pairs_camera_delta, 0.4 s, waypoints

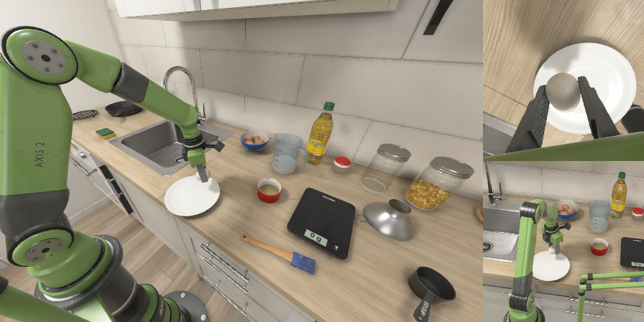R -136 57 630, 9 78 61, 21 59 -78, 41. Camera 1401, 0 -80 -60

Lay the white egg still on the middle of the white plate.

position x=-38 y=+54 z=-5 rotation rx=-0.3 ry=-0.2 rz=+0.2 grip=-2
